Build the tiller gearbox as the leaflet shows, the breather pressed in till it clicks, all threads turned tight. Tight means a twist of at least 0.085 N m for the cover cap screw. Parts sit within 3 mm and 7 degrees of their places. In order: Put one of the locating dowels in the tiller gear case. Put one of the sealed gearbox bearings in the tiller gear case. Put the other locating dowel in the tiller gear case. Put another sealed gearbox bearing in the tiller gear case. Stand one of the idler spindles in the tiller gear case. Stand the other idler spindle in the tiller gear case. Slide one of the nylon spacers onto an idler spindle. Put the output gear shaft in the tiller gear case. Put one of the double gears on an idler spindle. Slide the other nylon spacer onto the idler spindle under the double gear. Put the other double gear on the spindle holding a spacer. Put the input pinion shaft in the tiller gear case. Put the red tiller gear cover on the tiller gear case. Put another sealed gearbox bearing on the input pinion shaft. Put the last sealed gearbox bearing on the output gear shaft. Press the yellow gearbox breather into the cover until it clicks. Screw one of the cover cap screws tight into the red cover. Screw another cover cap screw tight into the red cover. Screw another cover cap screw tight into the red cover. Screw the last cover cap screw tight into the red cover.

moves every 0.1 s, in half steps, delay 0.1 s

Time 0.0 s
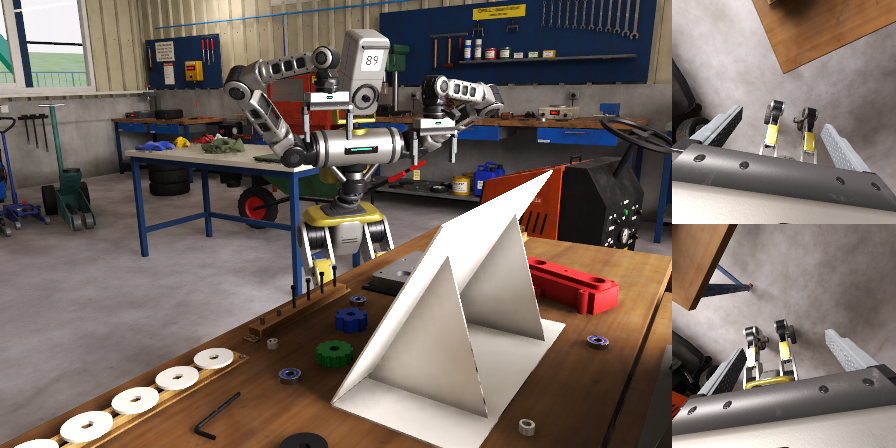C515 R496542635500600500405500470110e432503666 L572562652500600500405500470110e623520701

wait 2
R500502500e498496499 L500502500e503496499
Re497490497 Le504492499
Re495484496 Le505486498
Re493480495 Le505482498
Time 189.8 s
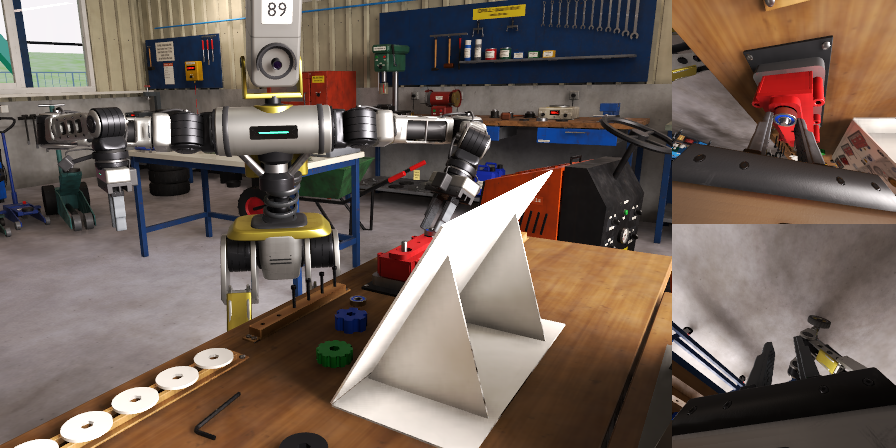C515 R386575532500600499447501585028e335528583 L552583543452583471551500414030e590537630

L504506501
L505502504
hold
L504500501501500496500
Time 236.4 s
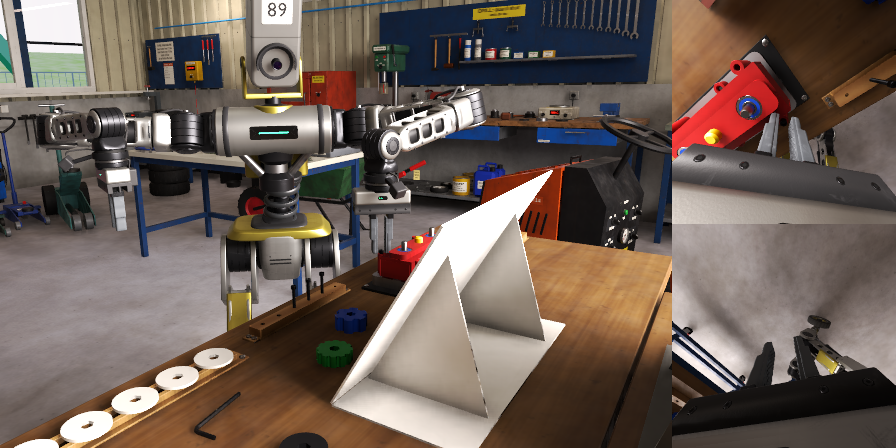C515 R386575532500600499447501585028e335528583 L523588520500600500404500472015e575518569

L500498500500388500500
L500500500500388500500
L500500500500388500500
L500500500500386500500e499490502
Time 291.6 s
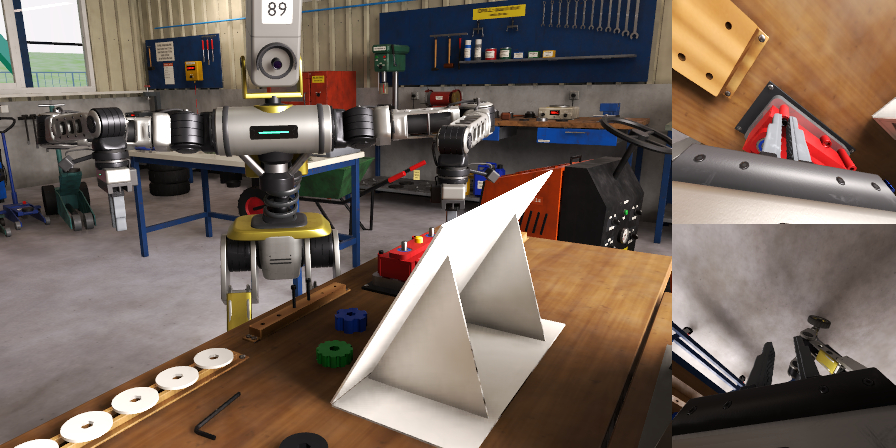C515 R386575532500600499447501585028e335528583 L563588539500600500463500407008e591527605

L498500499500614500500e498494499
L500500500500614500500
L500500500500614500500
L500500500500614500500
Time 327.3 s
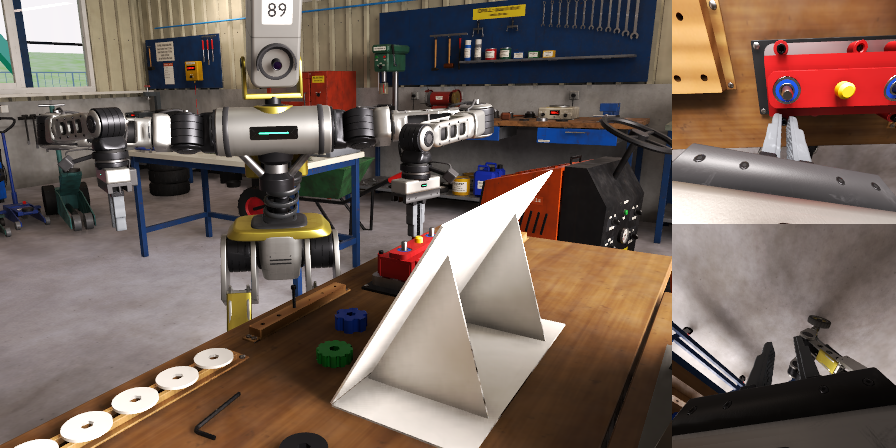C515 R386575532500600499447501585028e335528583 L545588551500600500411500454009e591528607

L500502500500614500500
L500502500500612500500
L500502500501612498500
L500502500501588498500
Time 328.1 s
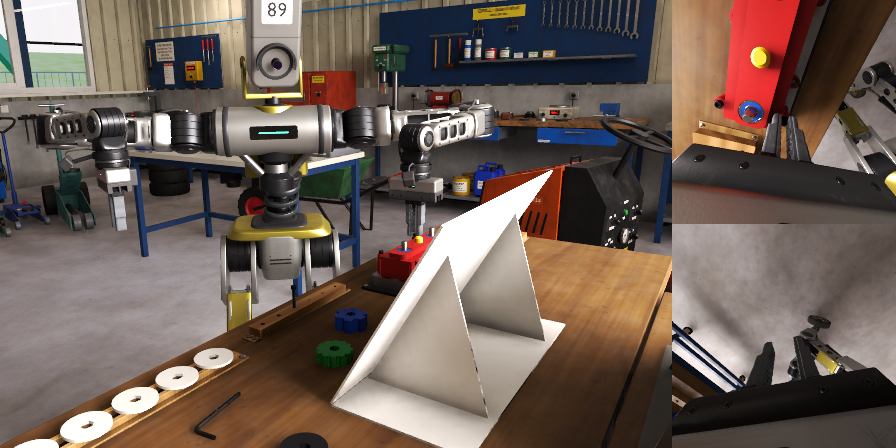C515 R386575532500600499447501585028e335528583 L545588551500600500415500553009e591528607

L500500500500498500510
L500500500500498500506
hold
L500500500500500500500
L500500500500476500500
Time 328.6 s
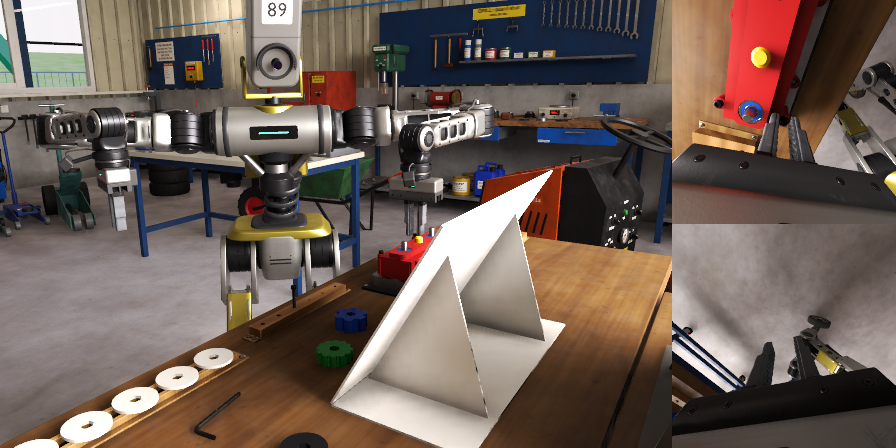C515 R386575532500600499447501585028e335528583 L545588551500600500415500552015e591528607

L500500500500430500500e498494499
L500500500500398500500
L500500500500390500500
L500502500500388500500
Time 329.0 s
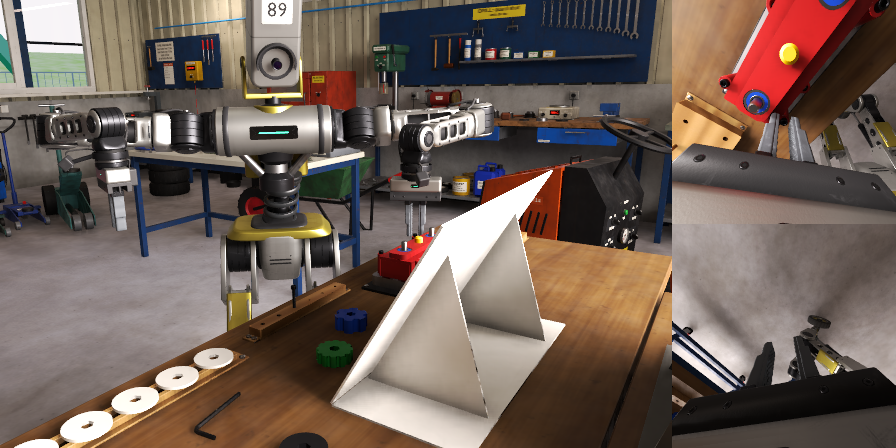C515 R386575532500600499447501585028e335528583 L545588551500600500400500501015e591528606

L500500500500388500500
L500500500500388500500
L500500500500388500500e499494502
L500500500500388500500
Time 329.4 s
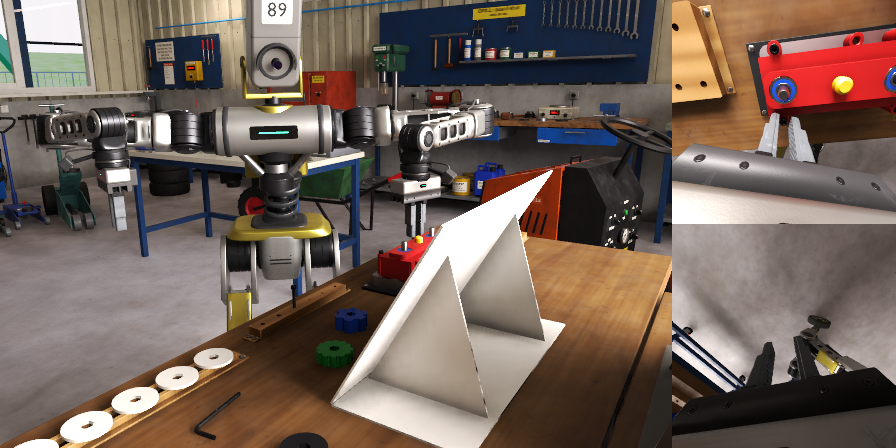C515 R386575532500600499447501585028e335528583 L545588551500600500432501427015e591528606

L500498500498388499500
L500500500500386500500
L500500500499386502500
L500500500500388500500
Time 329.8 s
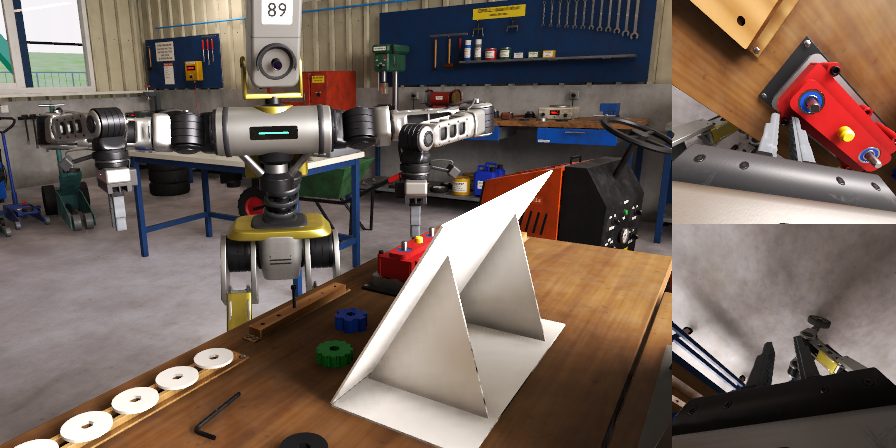C515 R386575532500600499447501585028e335528583 L545588551500600500509500400015e591528606

L500500500500388500500e499494502
L500500500500388500500
L500500500498388499500
L500502500500388500500
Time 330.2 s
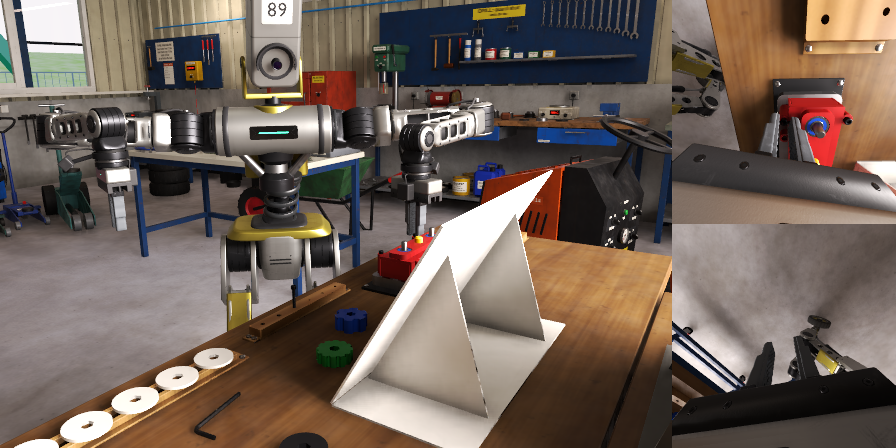C515 R386575531500600499447501585028e335528583 L545588551500600500579500439015e591527607

L500500500500388500500
L500500500500388500500
L500500500500388500500
L500500500500388500500
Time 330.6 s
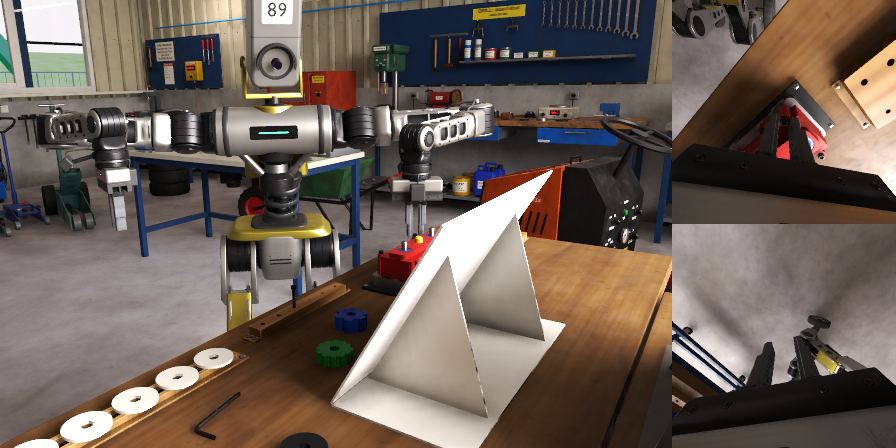C515 R386575532500600499447501585028e335528583 L545588551500600500598500517015e591528607

L500500500500388500500e499494502
L500500500500388500500
L500500500500388500500
L500500500500386500500
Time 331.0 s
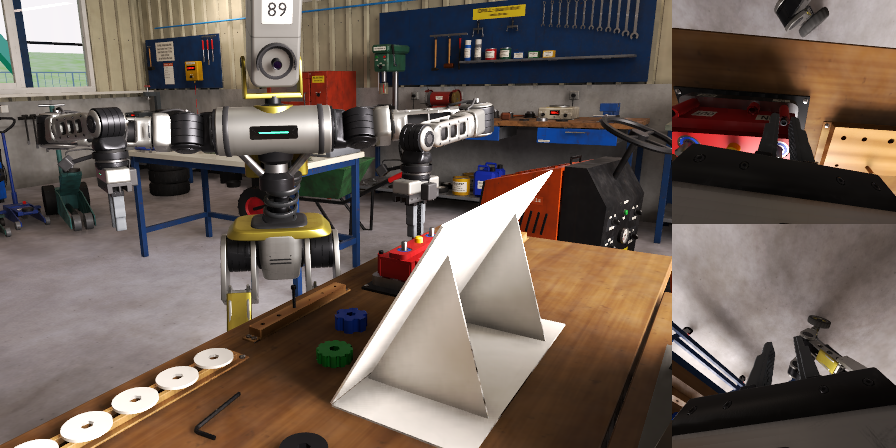C515 R386575532500600499447501585028e335528583 L545588551500600500553500585015e591528607

L500500500500386500500
L500500500500388500500
L500500500500388500500
L500500500500412500500e499494502
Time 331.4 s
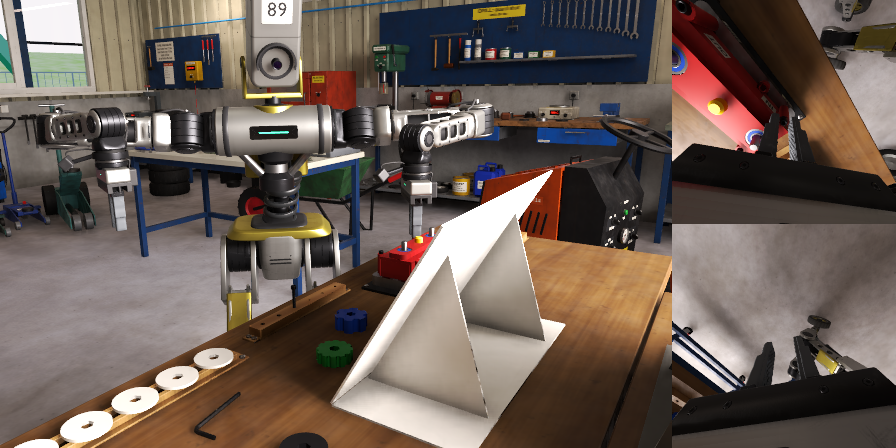C515 R386575532500600499447501585028e335528583 L545588551500600500473500596015e591528607

L500500500500456500500
hold
hold
L500500500500502500485
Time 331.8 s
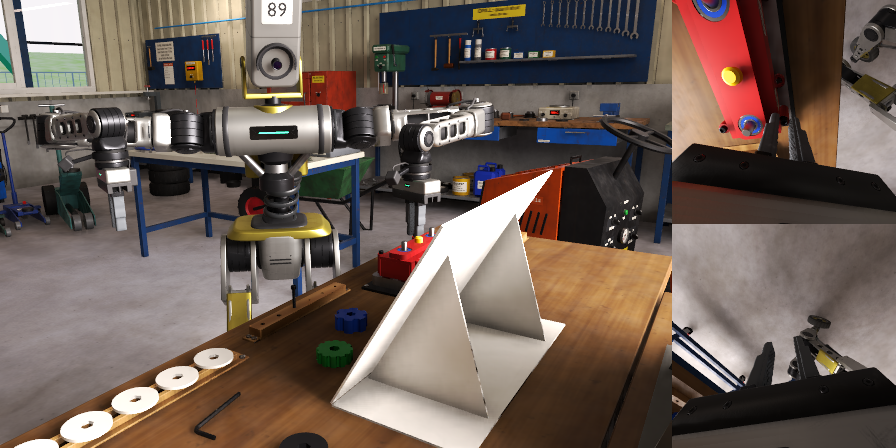C515 R386575532500600500447501585028e335528583 L545588551500600500446500584015e591527607

hold
hold
hold
L500500500500524500500
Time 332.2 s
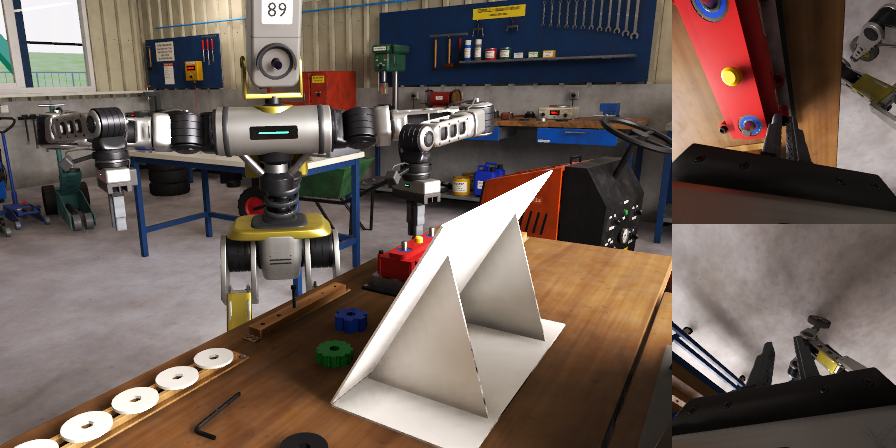C515 R386575532500600499447501585028e335528583 L545588551500600500446500584008e591527607

L500500500500568500500
L500500500500600500500
L500500500500612500500
L500500500500612500500
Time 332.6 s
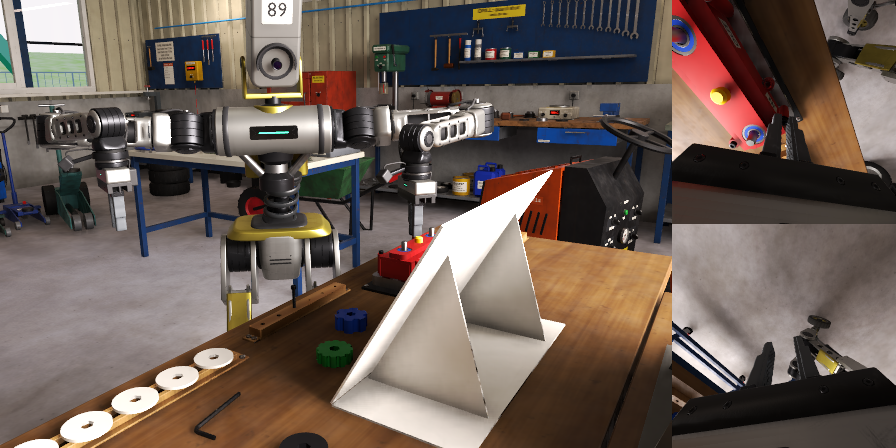C515 R386575532500600499447501585028e335528583 L545588551500600500497500600008e591528607

L500500500500612500500
L500500500500612500500e498496499
L500500500501612498500
L500500500501612498500
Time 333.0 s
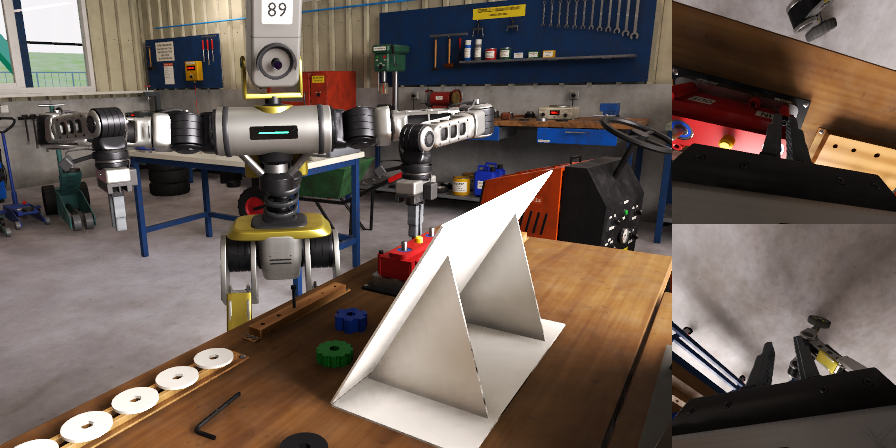C515 R386575531500600499447501585028e335528583 L545588551500600500572500570008e591528607

L500500500500612500500
L500500500500612500500
L500500500500612500500
L500500500500614500500e497494501
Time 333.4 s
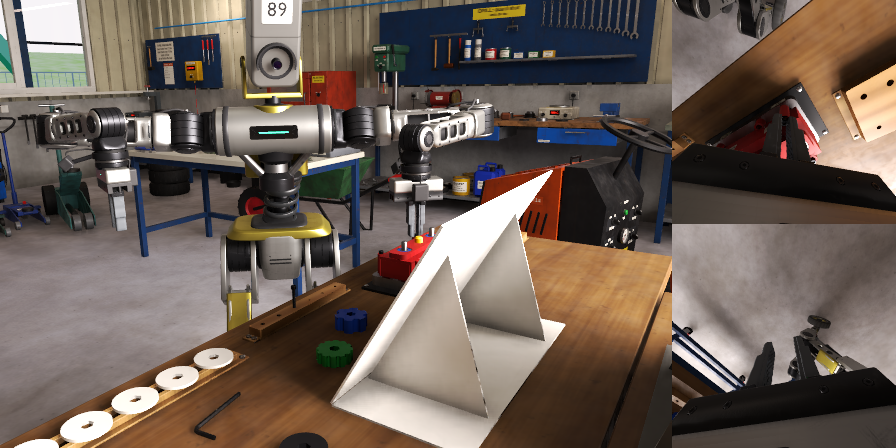C515 R386575532500600499447501585028e335528583 L545588551500600500600500494008e591528607

L500500500500614500500
L500500500500612500500
L500500500500612500500
L500500500500612500500
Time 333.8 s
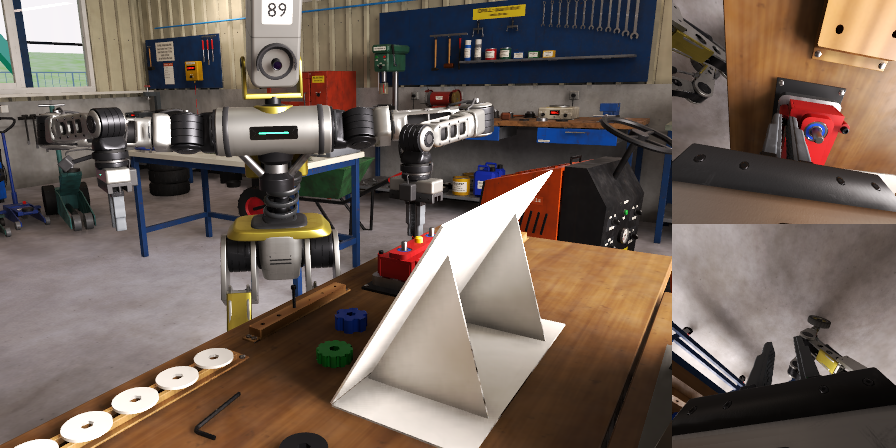C515 R386575532500600499447501585028e335528583 L545588551500600500563500422008e591528607

L500500500500612500500
L500500500501612498500
L500500500501612498500
L500500500500612500500e499496502
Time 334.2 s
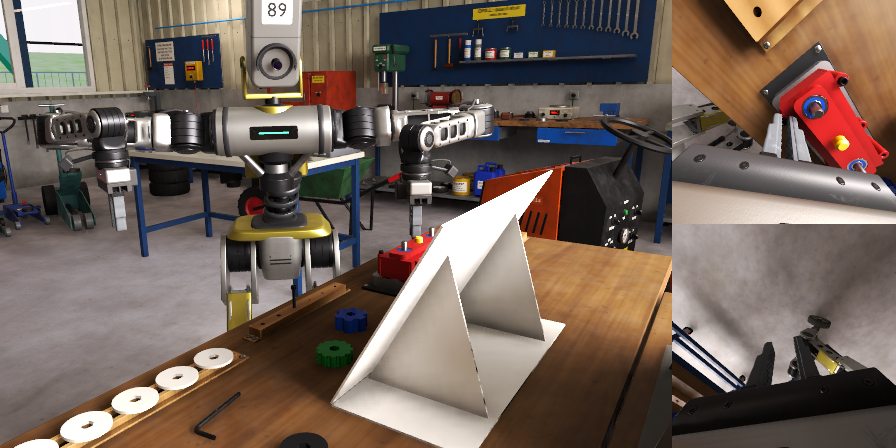C515 R386575532500600499447501585028e335528583 L545588551500600500485500401008e591528606

L500500500502612501500
L500500500500614500500
L500500500500614500500
L500500500500614500500
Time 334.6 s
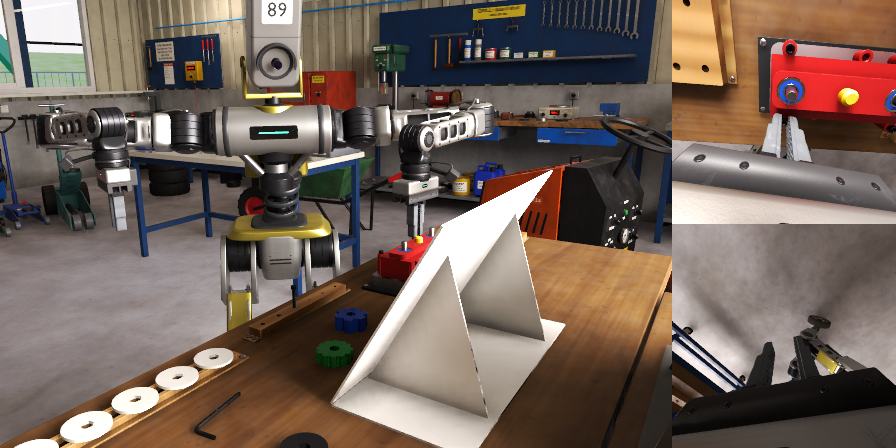C515 R386575531500600499447501585028e335528583 L545588551500600500417500445009e591528607

L500500500501612498500
L500500500500612500500e499496502
L500500500500614500500
L500500500500590500500
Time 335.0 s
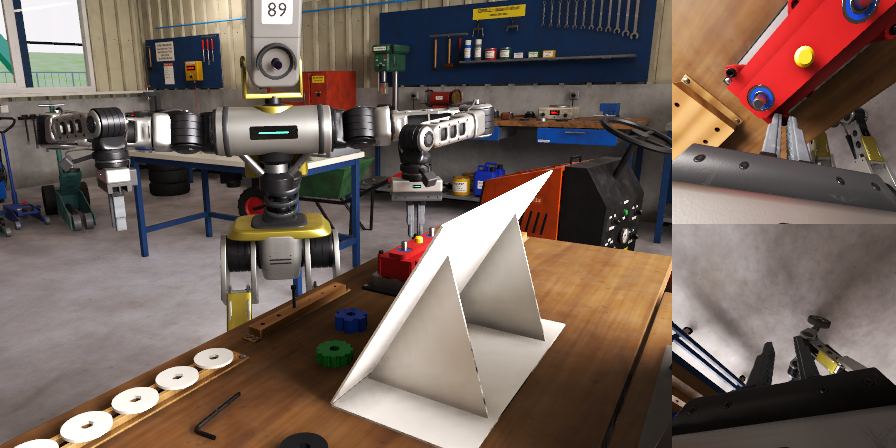C515 R386575532500600499447501585028e335528583 L545588551500600500403500524009e591528607

L500500500501544498500
L500500500500512500500
hold
hold
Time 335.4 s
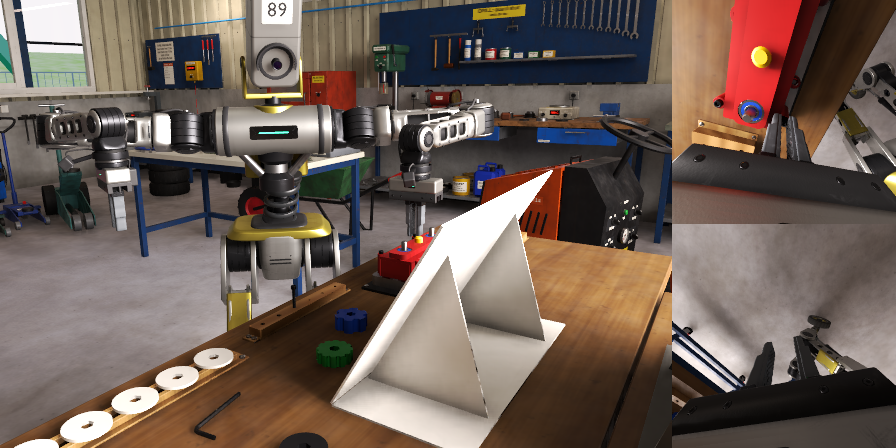C515 R386575532500600499447501585028e335528583 L545588551500600500414500552009e591528607

L500500500500500500510
L500500500500500500506
hold
hold
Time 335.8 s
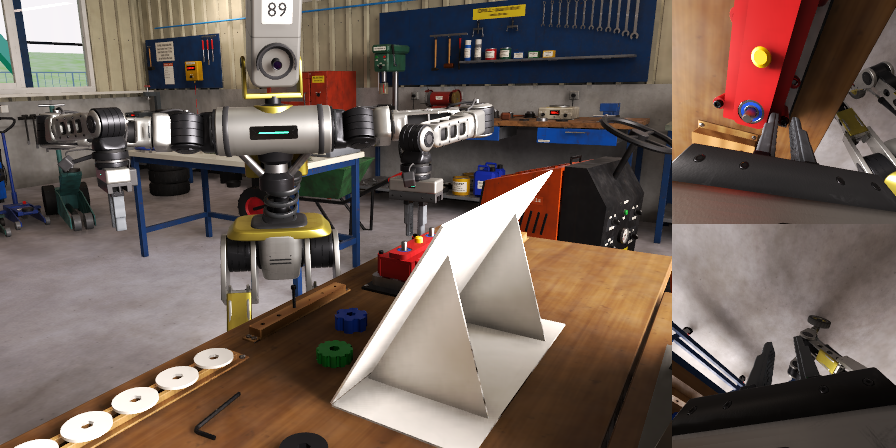C515 R386575532500600499447501585028e335528583 L545588551500600500414500552015e591528607

L500500500500474500500
L500500500500430500500
L500500500500400500500
L500500500500390500500e498494499
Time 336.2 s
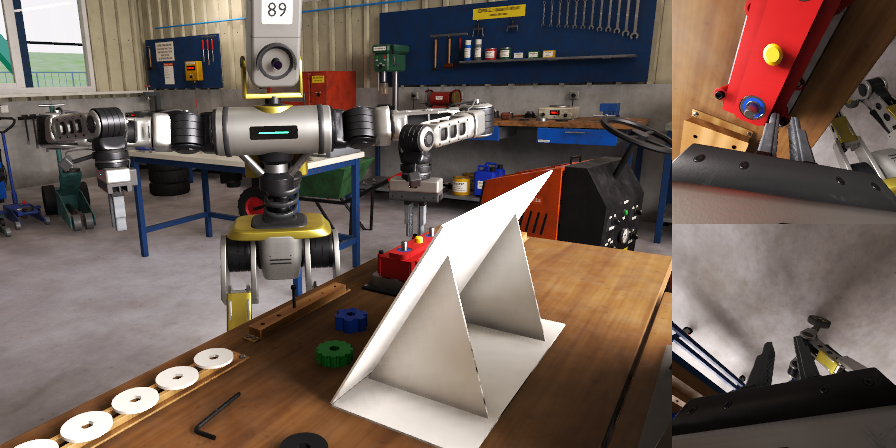C515 R386575532500600499447501585028e335528583 L545588551500600500402500521015e591528606

L500500500500388500500
L500498500500388500500
L500500500500388500500
L500500500500386500500
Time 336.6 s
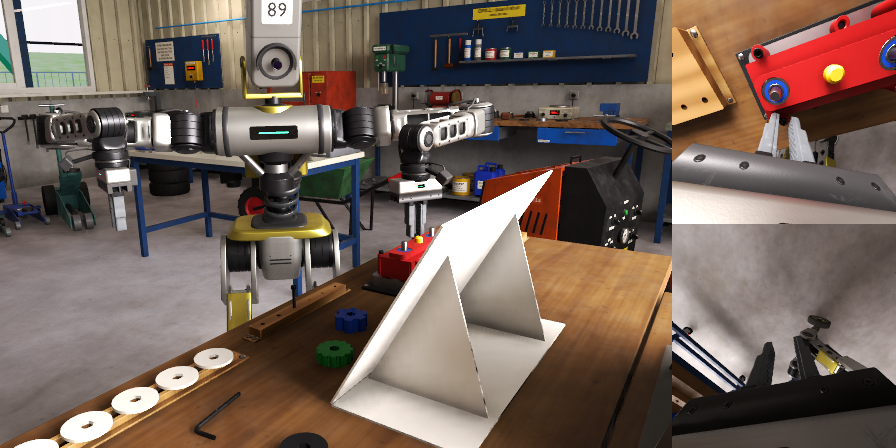C515 R386575532500600499447501585028e335528583 L545588551500600500418500442015e591528606

L500500500500386500500
L500500500500388500500
L500500500498388499500e499496502
L500500500498388499500
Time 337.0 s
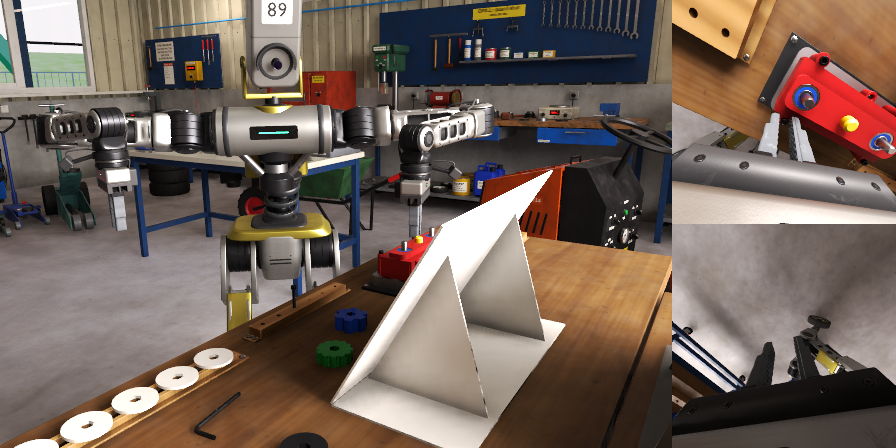C515 R386575532500600499447501585028e335528583 L545588551500600500488501401015e591528606

L500490500500412500500
L500476500499456502500
L489458488500484500509
L469446468500488500500
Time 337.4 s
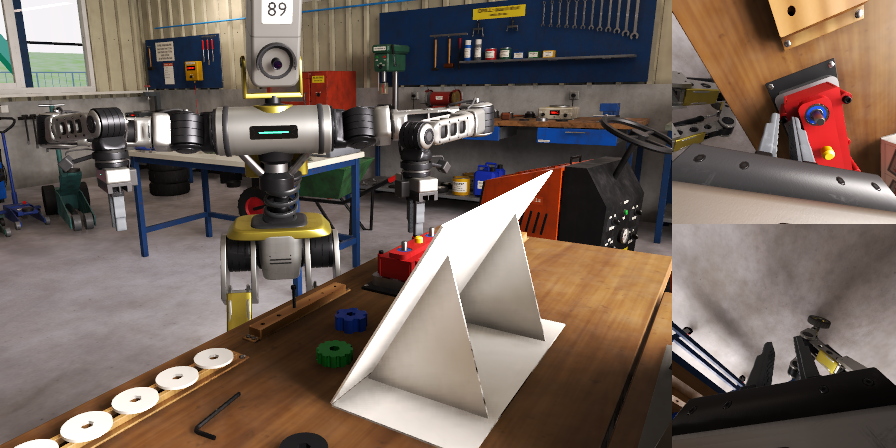C515 R386575532500600499447501585028e335528583 L544583550500600500539500408024e591526605

L451452447500480500500e480444425
L437474433500474500500
L431490425500470500500
L427498423500470500500
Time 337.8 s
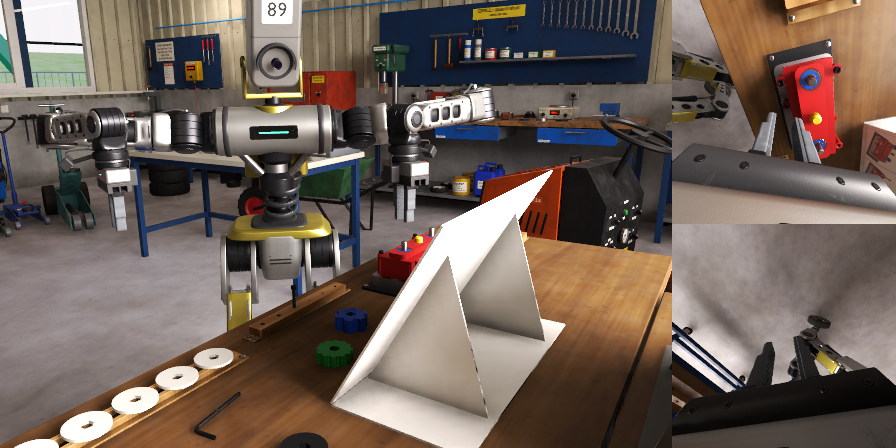C515 R386575532500600499447501585028e335528583 L534576539501600500553500415024e584515586

L428498421500470500500
L427496423499470502500
L428496421497470501500e430478422
L428498421497470501500e424480426
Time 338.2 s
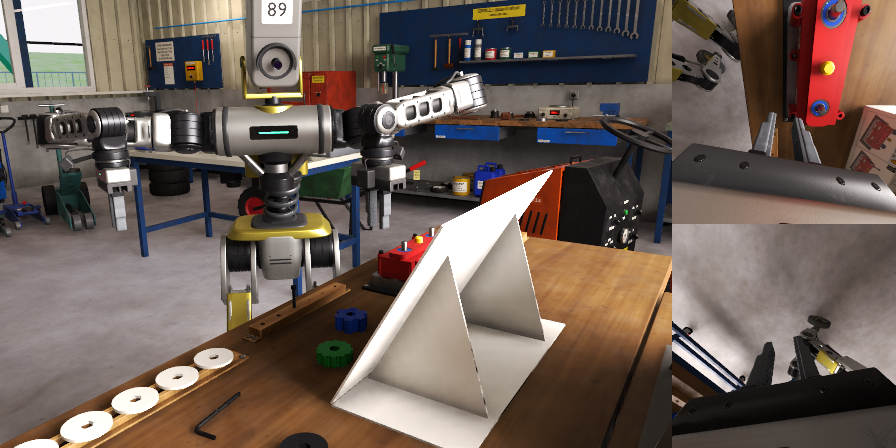C515 R386575531500600499447501585028e335528583 L518576522500600501571500429024e570509567

L428498421500468500500
L428496421500468500500
L428496421498470499500
L428496421497470501500
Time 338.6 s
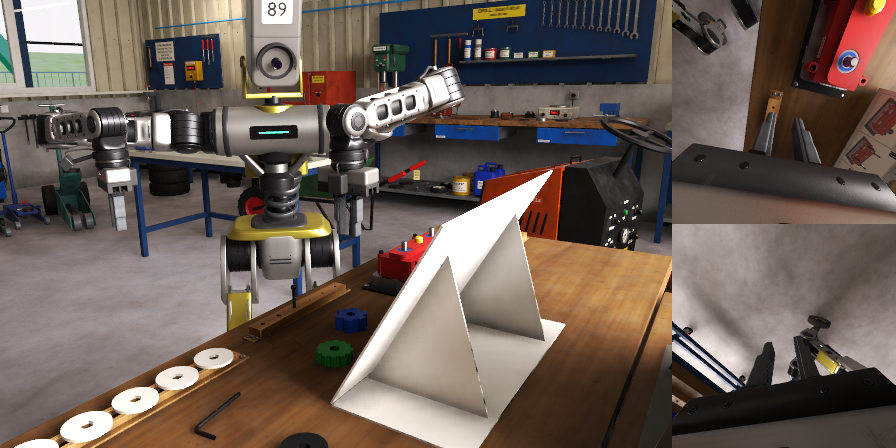C515 R386575531500600499447501585028e335528583 L503575505501600501585500448024e552508552

L430498422497470501500
L430498422498470499500
L436510429500472500500
L445530440499476502500
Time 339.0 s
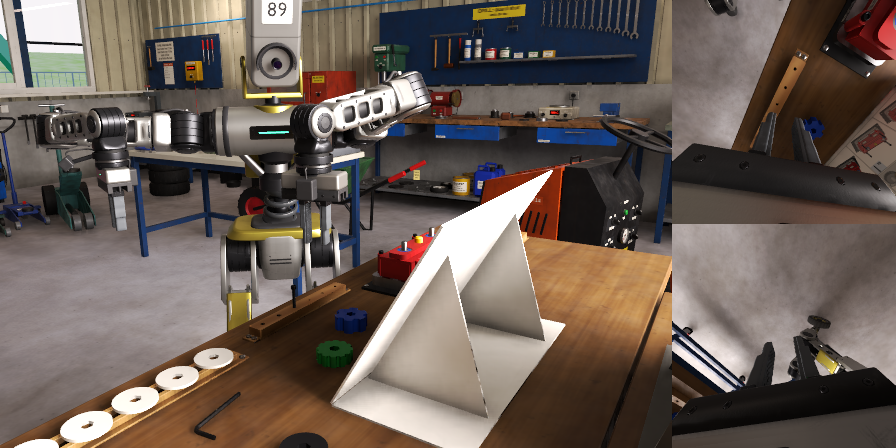C515 R386575532500600499447501585028e335528583 L487574489501600501595500468024e530513543

L464542458497484501500
L485542478498492499500
L498534493
L503520499
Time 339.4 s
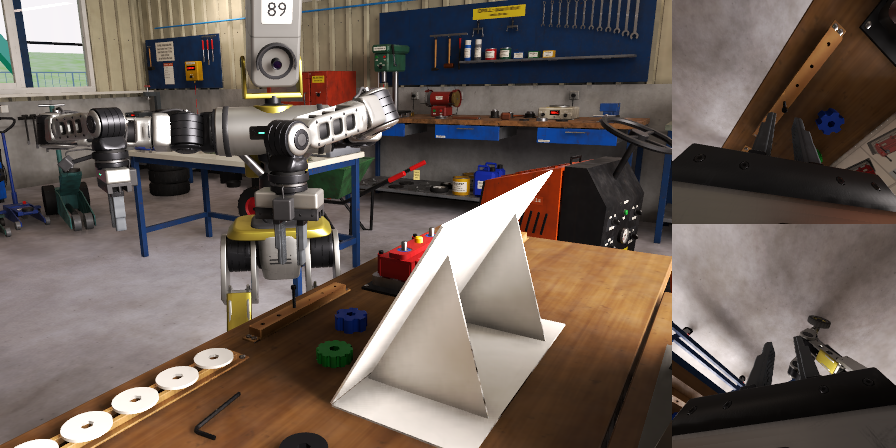C515 R386575532500600499447501585028e335528583 L481582481500600501598500478024e521519540

L503510499
hold
hold
hold
